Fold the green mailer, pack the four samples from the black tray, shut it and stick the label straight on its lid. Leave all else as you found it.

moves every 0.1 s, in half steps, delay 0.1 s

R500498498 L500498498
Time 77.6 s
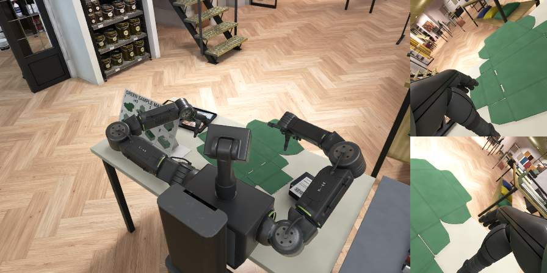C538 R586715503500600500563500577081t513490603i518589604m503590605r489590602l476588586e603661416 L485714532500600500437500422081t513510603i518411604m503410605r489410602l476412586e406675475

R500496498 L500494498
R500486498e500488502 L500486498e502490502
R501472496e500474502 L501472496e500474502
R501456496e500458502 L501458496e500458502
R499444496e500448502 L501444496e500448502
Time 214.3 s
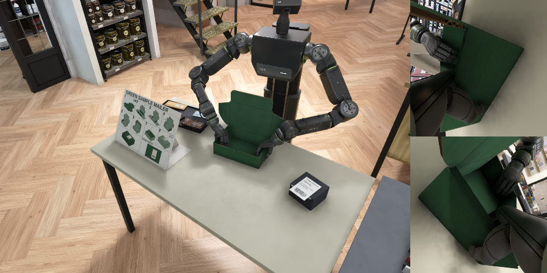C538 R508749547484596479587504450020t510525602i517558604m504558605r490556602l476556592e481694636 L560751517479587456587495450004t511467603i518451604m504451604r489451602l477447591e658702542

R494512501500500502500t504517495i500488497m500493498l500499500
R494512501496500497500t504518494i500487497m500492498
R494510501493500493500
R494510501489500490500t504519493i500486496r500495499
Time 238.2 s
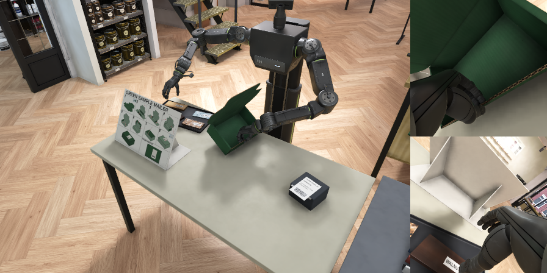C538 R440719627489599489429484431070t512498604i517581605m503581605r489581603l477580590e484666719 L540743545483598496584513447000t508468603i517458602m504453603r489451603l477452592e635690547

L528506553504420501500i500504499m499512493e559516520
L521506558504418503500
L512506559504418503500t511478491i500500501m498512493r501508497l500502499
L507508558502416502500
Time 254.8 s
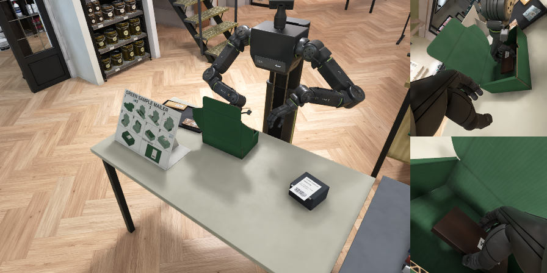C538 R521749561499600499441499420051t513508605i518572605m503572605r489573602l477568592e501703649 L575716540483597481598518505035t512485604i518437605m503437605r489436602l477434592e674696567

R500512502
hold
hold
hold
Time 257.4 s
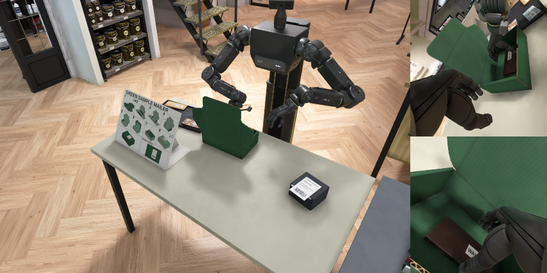C538 R521741561494599491444489418072t512497605i518582605m503582605r489583602l477581589e498701651 L575716540483597481598518505035t512485604i518437605m503437605r489436602l477434592e674696567

R434436576491490507500e436464589
R412464599498494502500e434462617
R400482615502496498500e437452633
R392494622507496497500
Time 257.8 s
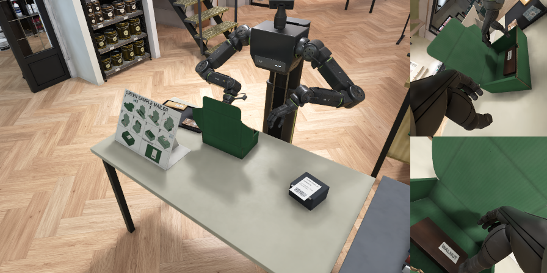C538 R512729571490598483450481416073t512496605i518582605m503582605r489583602l477581589e489695663 L575716540483597481598518505035t512485604i518437605m503437605r489436602l477434592e674696567

R390498625509496495500
R388500625509498495500
R388498625509498495500
R388498625509498495500
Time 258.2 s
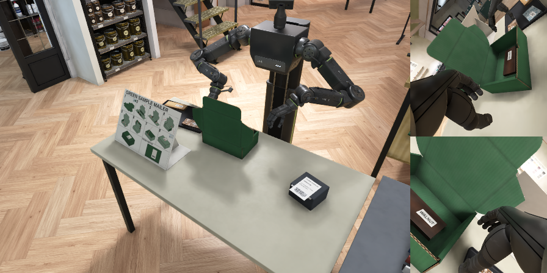C538 R498728587492599486451484414073t512496605i518582605m503582605r489583602l477581589e481686686 L575716540483597481598518505035t512485604i518437605m503437605r489436602l477434592e674696567

R390498625509498495500
R390498624509498495500
R390500624509498495500
R390498624509498495500
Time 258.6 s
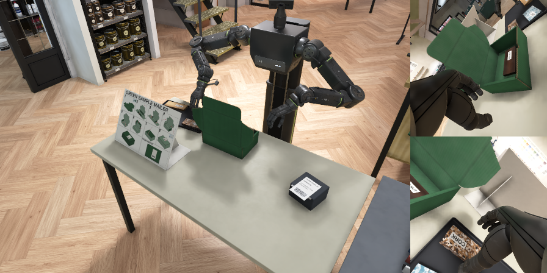C538 R478728609495599491452490413073t512496605i518582605m503582605r489583602l477581589e481673708 L575716540483597481598518505035t512485604i518437605m503437605r489436602l477434592e674696567

R388498623509498495500
R388498625509498497500
R388498623507498497500
R395506616507498497500
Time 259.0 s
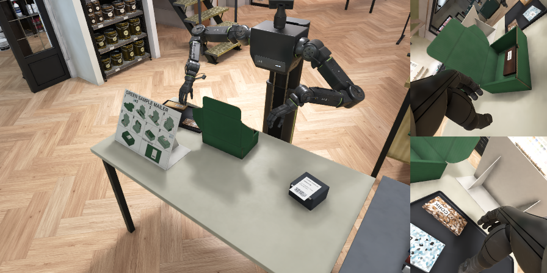C538 R461728629498600496453496412073t512496605i518582605m503582605r489583602l477581589e485660721 L575716540483597481598518505035t512485604i518437605m503437605r489436602l477434592e674696567

R405518606507500497500
R422538588
R440552569
R460554548502500500500
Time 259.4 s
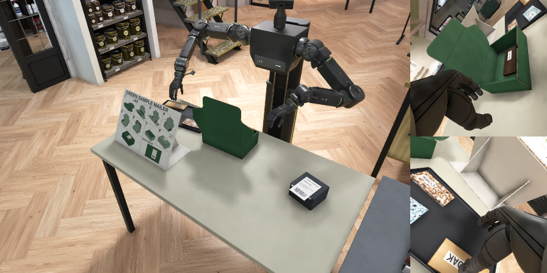C538 R446731646500600499454499411073t512496605i518582605m503582605r489583602l477581589e488655726 L575716540483597481598518505035t512485604i518437605m503437605r489436602l477434592e674696567

R476546533
R489530518
R496514510
hold
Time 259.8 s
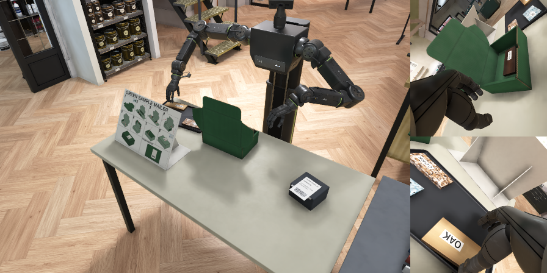C538 R440739653500600500454500411073t512496605i518582605m503582605r489583602l477581589e487657725 L575716540483597481598518505035t512485604i518437605m503437605r489436602l477434592e674696567

hold
hold
R502510500
R502522498500498500500
R501538496
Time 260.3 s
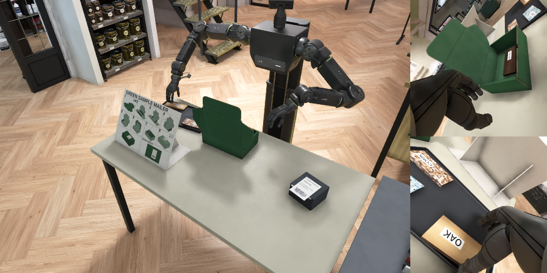C538 R440740653500600500454500411073t512496605i518582605m503582605r489583602l477581589e487657725 L575716540483597481598518505035t512485604i518437605m503437605r489436602l477434592e674696567

R501550494
R499548494
R499540492
R496528489
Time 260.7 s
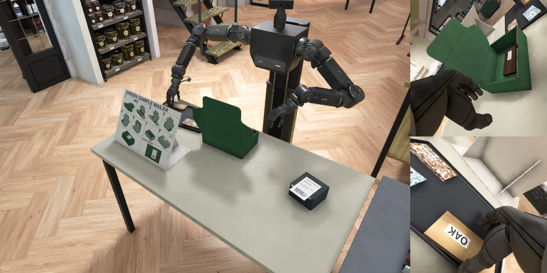C538 R440747652500600500455500411073t512496605i518582605m503582605r489583602l477581589e486661722 L575716540483597481598518505035t512485604i518437605m503437605r489436602l477434592e674696567

R494516485
R494510485
R496504487
hold
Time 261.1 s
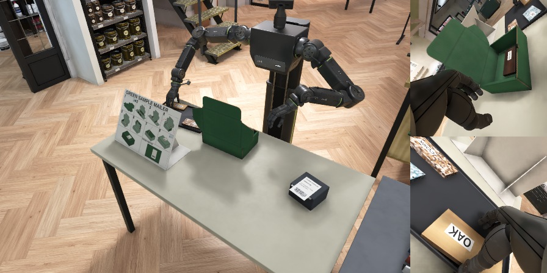C538 R439750650500600500455500411075t512494604i518582605m503582605r489583602l477581589e485664720 L575716540483597481598518505035t512485604i518437605m503437605r489436602l477434592e674696567

R499502496t501504501
Rt501506501
hold
Rt501508501
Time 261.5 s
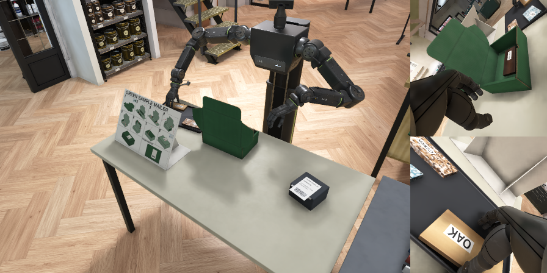C538 R439751649500600501455501411078t512492603i518582605m503582605r489583602l477581589e485665719 L575716540483597481598518505035t512485604i518437605m503437605r489436602l477434592e674696567

Rt501509502
Rt501510502
R501500496t501510502
R499500492t501511502
R497502491t501512502
R497504491t501512502
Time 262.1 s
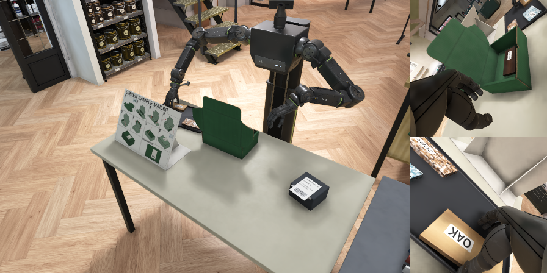C538 R438750649500600501455501411076t512493604i518582605m503582605r489583602l477581589e485666719 L575716540483597481598518505035t512485604i518437605m503437605r489436602l477434592e674696567

R499504494t501512502
Rt501513502
Rt502514502
Rt502515502
hold
